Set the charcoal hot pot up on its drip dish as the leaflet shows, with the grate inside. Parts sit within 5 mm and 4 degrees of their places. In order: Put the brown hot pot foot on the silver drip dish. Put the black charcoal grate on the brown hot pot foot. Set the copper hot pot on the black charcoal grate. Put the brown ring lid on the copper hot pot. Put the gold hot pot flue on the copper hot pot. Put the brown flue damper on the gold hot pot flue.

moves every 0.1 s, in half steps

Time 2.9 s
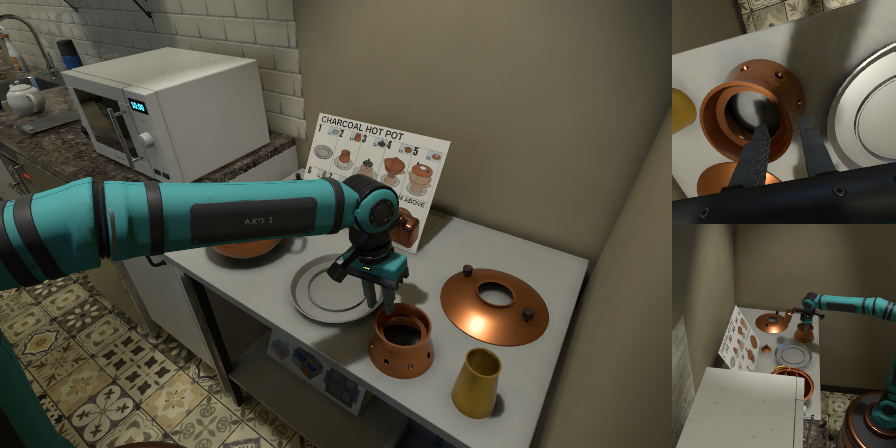C536 R515641379511599492421514559030

R497546500
R499534498
hold
hold
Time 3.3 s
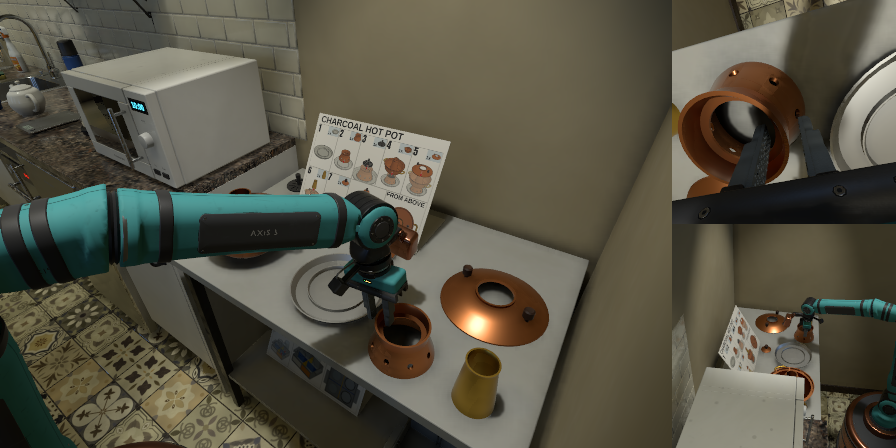C536 R515648379511599491421514559030

R497498500
R497498500500500500470
hold
hold
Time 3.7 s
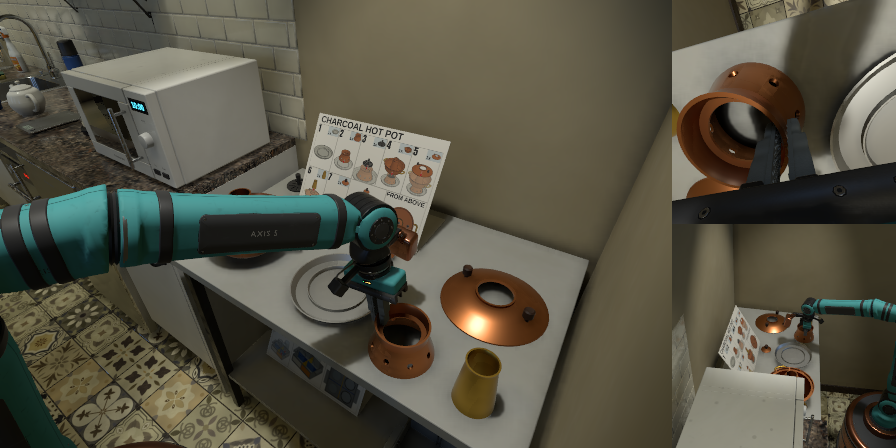C536 R515648379511599492421514559007

hold
R498494501
R498480501
R495460504
R485440516500500500500
